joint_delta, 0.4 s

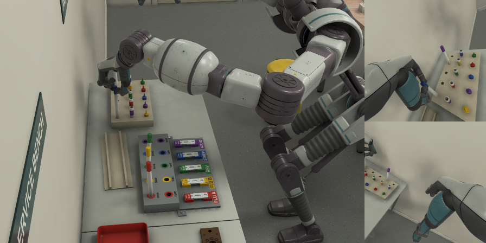R joints 143 52 -73 121 80 -97 66, 659 -160 283, 0 0 -100, 100 0 0, 119, tips 21 -14 152, 30 130 154, 6 130 155. L joints 134 57 -89 92 100 -58 -7, 844 269 132, 4 -4 -100, -75 66 -5, 2, tips 24 -41 133, 27 -71 135, 9 -54 91. Torso joints 283. Camera 792 1739 1014, -10 -82 -57, -99 11 1

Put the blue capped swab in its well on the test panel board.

R501499500500500499501500t500500500 L536522506493532460476498t500497499i500503499m500501493
